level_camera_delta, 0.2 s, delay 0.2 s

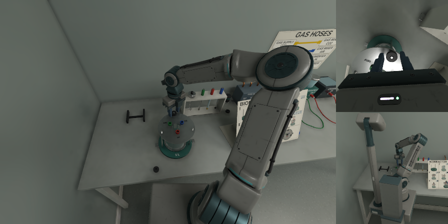R 32 552 497, 1 100 1, 78 -1 63, 41. Base. Camera 734, 0 74 67, 100 0 0

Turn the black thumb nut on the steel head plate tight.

R500500499500500500477 B500500500
